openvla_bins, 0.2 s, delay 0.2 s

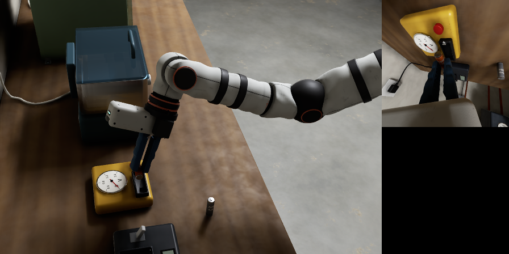R -99 80 872, -32 92 20, 86 20 47, 12. Camera 718, 5 -75 -66

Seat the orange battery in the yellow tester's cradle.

129 130 129 118 133 122 0
